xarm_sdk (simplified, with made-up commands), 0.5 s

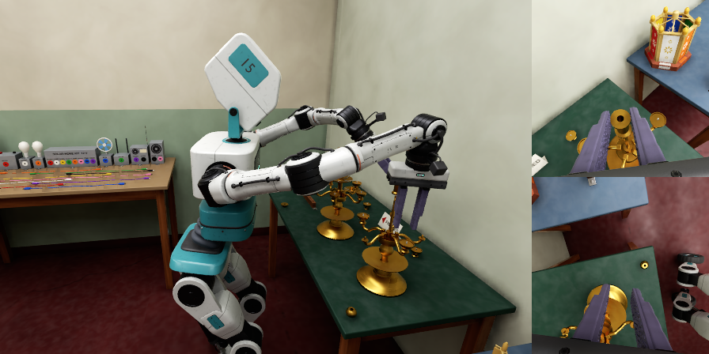R 569 -311 356, 0 8 -100, -99 11 1, 32. L 615 -94 406, 65 -27 -71, -38 -93 0, 29. Base. Camera 236 -1053 741, -5 94 -34, 100 6 2
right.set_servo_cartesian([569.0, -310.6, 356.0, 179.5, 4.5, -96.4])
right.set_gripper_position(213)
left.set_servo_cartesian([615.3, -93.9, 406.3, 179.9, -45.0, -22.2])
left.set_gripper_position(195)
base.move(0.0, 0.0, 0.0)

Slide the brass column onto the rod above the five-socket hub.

right.set_servo_cartesian([568.8, -310.6, 356.1, 179.5, 4.5, -96.4])
left.set_servo_cartesian([615.1, -94.0, 381.5, 179.9, -44.9, -22.2])
left.set_gripper_position(0)
